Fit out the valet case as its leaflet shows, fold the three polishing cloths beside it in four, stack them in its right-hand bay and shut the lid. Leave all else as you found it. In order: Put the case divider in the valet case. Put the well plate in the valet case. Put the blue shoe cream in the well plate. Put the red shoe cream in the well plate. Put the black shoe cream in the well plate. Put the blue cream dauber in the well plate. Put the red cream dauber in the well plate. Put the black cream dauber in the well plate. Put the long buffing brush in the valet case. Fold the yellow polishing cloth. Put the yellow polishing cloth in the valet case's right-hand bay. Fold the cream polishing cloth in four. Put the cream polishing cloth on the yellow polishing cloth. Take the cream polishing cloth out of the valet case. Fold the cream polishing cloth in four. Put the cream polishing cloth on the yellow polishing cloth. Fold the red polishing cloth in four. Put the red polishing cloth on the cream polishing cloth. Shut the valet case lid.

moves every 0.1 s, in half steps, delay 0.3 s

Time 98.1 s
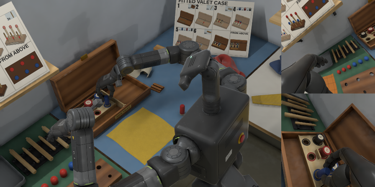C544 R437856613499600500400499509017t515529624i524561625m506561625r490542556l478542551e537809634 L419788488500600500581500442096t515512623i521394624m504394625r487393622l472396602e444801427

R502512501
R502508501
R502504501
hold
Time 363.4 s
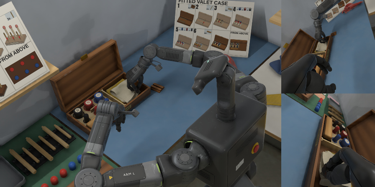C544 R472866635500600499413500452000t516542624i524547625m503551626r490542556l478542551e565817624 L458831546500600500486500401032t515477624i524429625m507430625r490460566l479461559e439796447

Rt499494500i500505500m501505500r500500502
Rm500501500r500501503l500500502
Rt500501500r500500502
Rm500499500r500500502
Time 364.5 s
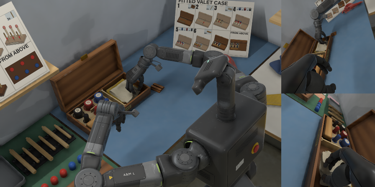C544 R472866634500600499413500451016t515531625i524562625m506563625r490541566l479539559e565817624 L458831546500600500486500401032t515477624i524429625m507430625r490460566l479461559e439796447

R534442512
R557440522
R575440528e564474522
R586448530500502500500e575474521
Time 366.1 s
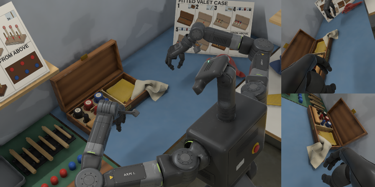C544 R525842651501600503400501497016t515531625i524562625m506562625r490541566l479539559e621805626 L458831546500600500486499401032t515477624i524429625m507430625r490460566l479461559e439796447

R594492520503540500500
R592492519503540500500
R591492520504540498500
R591492520504538498500
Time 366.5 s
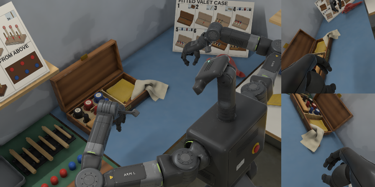C544 R545841655502600504403501525016t515531625i524562625m506562625r490541566l479539559e638802618 L458831546500600499486499401032t515477624i524429625m507430625r490460566l479461559e439796447

R592494519503538500500e552488450
R593498517503536500500e549492447
R593504514506534499500
R593514507507528498500
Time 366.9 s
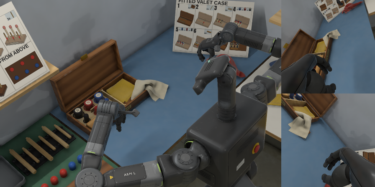C544 R564840660504600506414500552016t515531625i524562625m506562625r490541566l479539559e651798608 L459831546500600499486499401032t515477624i524429625m507430625r490460566l479461559e439796447

R596522501508522499500
R598526498508520499500
R595528499510520497500
R588526498510518497500
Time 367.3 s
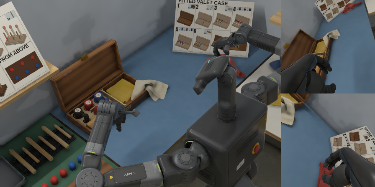C544 R584841663506599508429498571016t515531625i524562625m506562625r490541566l479539559e661796596 L459831546500600500486499401032t515477624i524429625m507430625r490460566l479461559e439796447

R578524498508516499500e522494446
R560518499506512499500e515502461
R543512501504508498500
R523506500
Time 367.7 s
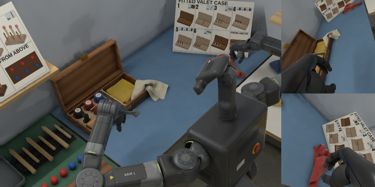C544 R604847664508599514440494580016t515531625i524562625m506562625r490541566l479539559e669792582 L459831546500600500486499401032t515477624i524429625m507430625r490460566l479461559e439796447

R508502499501502498500
R498498499
hold
hold
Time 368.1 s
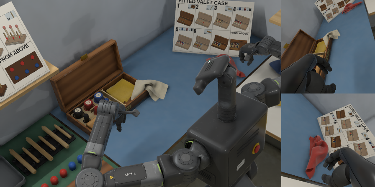C544 R614850664510598517445491583016t515531625i524562625m506562625r490541566l479539559e671792576 L459831546500600500486500401032t515477624i524429625m507430625r490460566l479461559e439796447

hold
hold
R494498501
hold
hold
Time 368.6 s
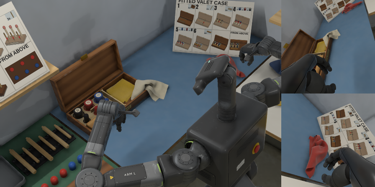C544 R614850664510598517445491583016t515531625i524562625m506562625r490541566l479539559e671792576 L459831546500600500486499401032t515477624i524429625m507430625r490460566l479461559e439796447

hold
R480494497t500495500i500505500m500504500
R459488493t500490500i500510500m500510500
R436482491
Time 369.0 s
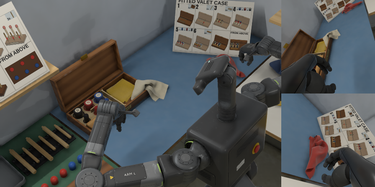C544 R614850664510598517445491583016t515531625i524562625m506562625r490541566l479539559e671792576 L459831546500600500486499401032t515477624i524429625m507430625r490460566l479461559e439796447

R421478491
R405474489
R393474487499502502500
R389482486494508501500
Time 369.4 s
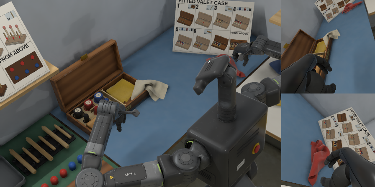C544 R604848662510598517446491583034t515523625i524571625m506571625r490541566l479539559e670793580 L459831546500600500486499401032t515477624i524429625m507430625r490460566l479461559e439796447

R389492486490516503500
R389502489488524503500
R387508488485528503500
R387510488482530504500
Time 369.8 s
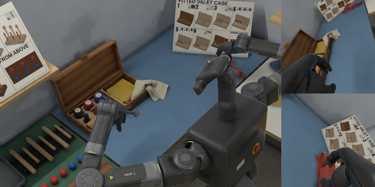C544 R583844660510599514449493586036t515522625i524572625m506572625r490541566l479539559e663795594 L459831546500600500486499401032t515477624i524429625m507430625r490460566l479461559e439796447

R389512489482532504500
R389512489482532504500e386518571
R390512488482532504500
R393510487483530505500
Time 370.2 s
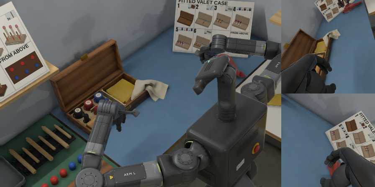C544 R559846657508600500467503595036t515522625i524572625m506572625r490541566l479539559e644801614 L459831546500600499486499401032t515477624i524429625m507430625r490460566l479461559e439796447

R391514486483530505500
R393514487483530505500
R393516487485530503500
R407526488488522503500
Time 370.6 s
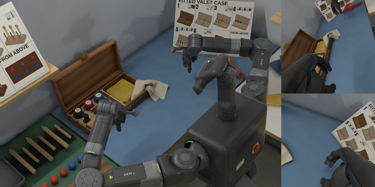C544 R536849654504599485489515598036t515522625i524572625m506572625r490541566l479539559e619805627 L458831546500600499486499401032t515477624i524429625m507430625r490460566l479461559e439796447

R426536490493512502500
R447536494e446512498
R464530494e464506497
R482516496
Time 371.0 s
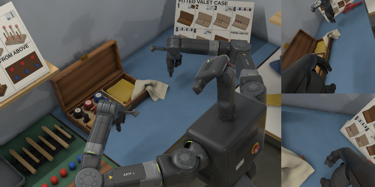C544 R515854652498597474507526596036t515522625i524572625m506572625r490541566l479539559e595808630 L458831546500600499486499401032t515477624i524429625m507430625r490460566l479461559e439796447

hold
hold
hold
hold
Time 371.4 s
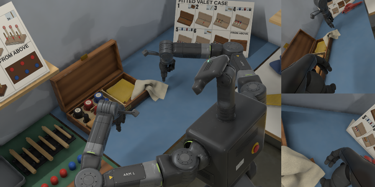C544 R508859651498597474508526596036t515522625i524572625m506572625r490541566l479539559e587810630 L458831546500600500486500401032t515477624i524429625m507430625r490460566l479461559e439796447

hold
R504498498
hold
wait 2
R501502498
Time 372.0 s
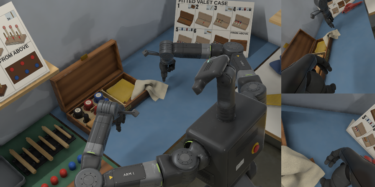C544 R508860651498597474508526596036t515522625i524572625m506572625r490541566l479539559e587810630 L458831546500600499486499401032t515477624i524429625m507430625r490460566l479461559e439796447

R504508498
R505516497
R505520497
R504524495
R504524495
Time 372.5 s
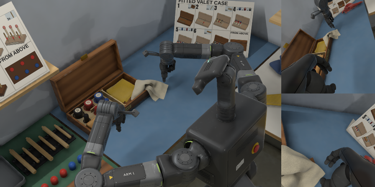C544 R509860651498597474508526596036t515522625i524572625m506572625r490541566l479539559e587811630 L458831546500600500486499401032t515477624i524429625m507430625r490460566l479461559e439796447

R504526495
R502522497
R500516497
R501512496
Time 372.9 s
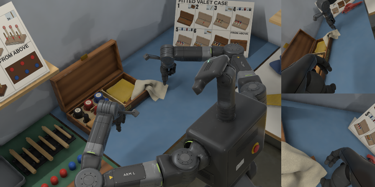C544 R509866650498597474508526596036t515522625i524572625m506572625r490541566l479539559e588813630 L458831546500600500486499401032t515477624i524429625m507430625r490460566l479461559e439796447

hold
R501500498
hold
hold
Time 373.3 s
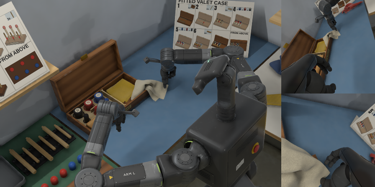C544 R509870649498597474508526596036t515522625i524572625m506572625r490541566l479539559e588815629 L458831546500600500486499401032t515477624i524429625m507430625r490460566l479461559e439796447

hold
Rt500506500i500495500m500495500
hold
Rt500506500i500495500m500495500
Rt500505500i500495500m500495500
Rt500505500i500495500m500495500
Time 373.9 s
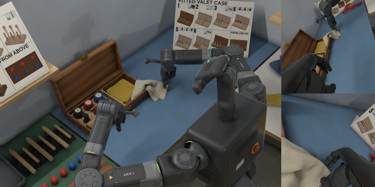C544 R509870649498597474508526596030t515524625i524569625m506570625r490541566l479539559e588815629 L458831546500600500486499401032t515477624i524429625m507430625r490460566l479461559e439796447

Rt500505500i500495500m500495500
Rt500505500i500495500m500495500
Rt500505500i500495500m500495500
Rt500505500i500494500m500495500
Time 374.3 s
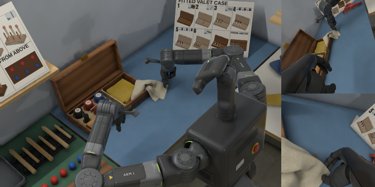C544 R509870649498597474508526596017t515531625i524563625m506563625r490541566l479539559e588815629 L458831546500600500486499401032t515477624i524429625m507430625r490460566l479461559e439796447

Rt500505500i500494500m500494500
Rt500505500i500494500m500494500
Rt500506500i500494500m500494500
Rt500507500i499494499m500494500
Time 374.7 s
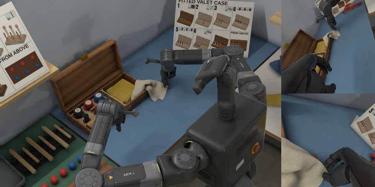C544 R509870649498597474508526596005t515537625i524557626m506557626r490541566l479539559e588815629 L458831546500600499486499401032t515477624i524429625m507430625r490460566l479461559e439796447

Rt500508499i499493498m500493499
Rt501509497i498494498m499495498
Rt502522493i497489496m498488494r500500498l500500498
Rt503533487i495485494m498484491r500500497l501500497
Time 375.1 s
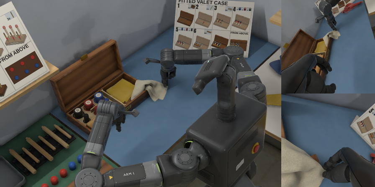C544 R509870649498597474508526596000t515539626i524552626m507552627r490541566l479539559e588815629 L458831546500600500486499401032t515477624i524429625m507430625r490460566l479461559e439796447

Rt505536485i494484493m498482490
Rt505535484r500500497l501501497
Rr500500497
Rt504535484l500500498
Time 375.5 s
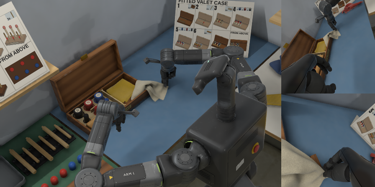C544 R509870649498597474508526596000t514541626i526547625m505551627r490541563l479539557e588815629 L458831546500600500486499401032t515477624i524429625m507430625r490460566l479461559e439796447

Rr500500497l500500498
Rl500500498
Rr500501497l500501498
Rl500501498
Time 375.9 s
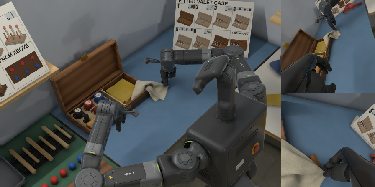C544 R509870649498597474508526596000t514541626i526547625m507551627r491540560l479540555e588815629 L458831546500600500486499401032t515477624i524429625m507430625r490460566l479461559e439796447

Rr499501498
Rr499501499l500501499
hold
Rr500502499
R501496498
R501488498
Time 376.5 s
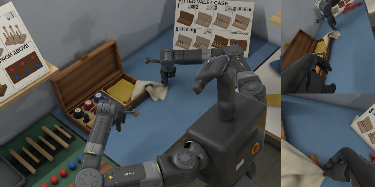C544 R509870649498597474508526596000t514541626i526547625m507551627r490542556l478541551e588815629 L458831546500600500486499401032t515477624i524429625m507430625r490460566l479461559e439796447

R498478499
R496468499
R493458499
R490450500
R487448497
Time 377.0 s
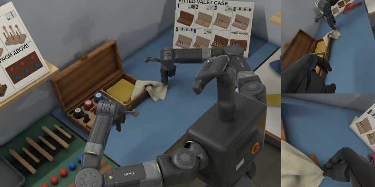C544 R509867649498597474508526596000t514541626i526547625m507551627r490543556l478541551e588815629 L458831546500600499486499401032t515477624i524429625m507430625r490460566l479461559e439796447

R481448495
R477448494e474470500
R475448493e470472499
R475448493
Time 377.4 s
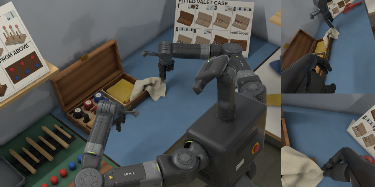C544 R506858649497597474508526596000t514541626i526547625m507551627r490543556l478541551e585811630 L458831546500600499486499401032t515477624i524429625m507430625r490460566l479461559e439796447

R478454493
R479458494
R484468495
R490476497
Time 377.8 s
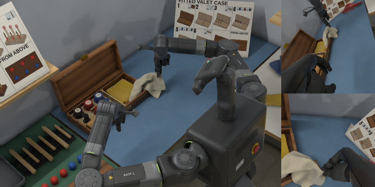C544 R501848648498597474508526596000t514541626i526547625m507551627r490543556l478541551e580806629 L458831546500600499486499401032t515477624i524429625m507430625r490460566l479461559e439796447

R497486498
hold
hold
hold
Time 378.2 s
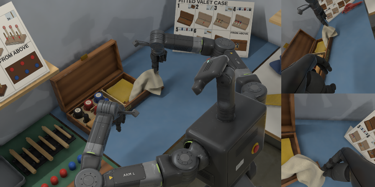C544 R498842647498597474508526596000t514541626i526547625m507551627r490543556l478541551e575803629 L458831546500600500486500401032t515477624i524429625m507430625r490460566l479461559e439796447

hold
hold
hold
hold
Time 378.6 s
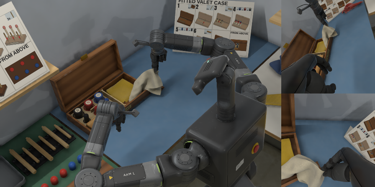C544 R498841647498597474508526596000t514541626i526547625m507551627r490543556l478541551e575803629 L458831546500600500486499401032t515477624i524429625m507430625r490460566l479461559e439796447

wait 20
R494486498
R485474493
R476458489
R471450485
R465438483
R462432480
R464434482502498501500e458452479
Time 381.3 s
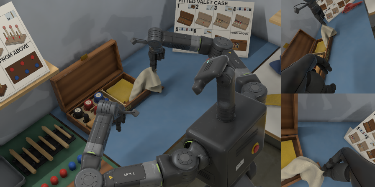C544 R495837646498597474508526596000t514541626i526547625m507551627r490543556l478541551e571801628 L458831546500600499486499401032t515477624i524429625m507430625r490460566l479461559e439796447

R468440482503494500500e470444479
R478448483506486502500e480454487
R485458483508480503500e495472493
R492464484509474505500
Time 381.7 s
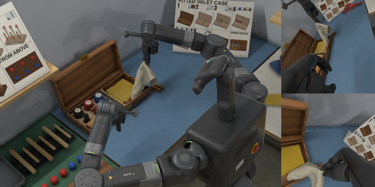C544 R487824643498597474507526596000t514541626i526547625m507551627r490543556l478541551e562793624 L458831546500600499486499401032t515477624i524429625m507430625r490460566l479461559e439796447

R497468485510472503500
R497470485510472503500
R497470485510472503500
R497470485510470503500
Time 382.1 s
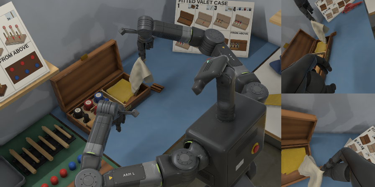C544 R483815639499598479494521598000t514541626i526547625m507551627r490543556l478541551e561786622 L458831546500600500486500401032t515477624i524429625m507430625r490460566l479461559e439796447

R497470485509470505500
R497470485509470505500
R497470485510470503500
R498468483510472503500
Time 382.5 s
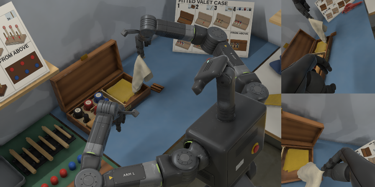C544 R482809637501599487473513595000t514542626i526547625m507551627r490543556l478541551e563784623 L458831546500600500486500401032t515477624i524429625m507430625r490460566l479461559e439796447

R496470482510472503500
R499474482508470503500
R500478480506470502500
R504484478504470501500
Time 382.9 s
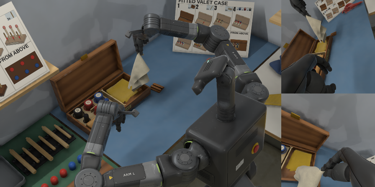C544 R480803634501600494453505588000t514542626i526547625m507551627r490543556l478541551e566782623 L458831546500600500486500401032t515477624i524429625m507430625r490460566l479461559e439796447

R505488474503468502500e518500506
R508492471502468501500e518502506
R511492470499470502500e518504506
R511494470497470500500
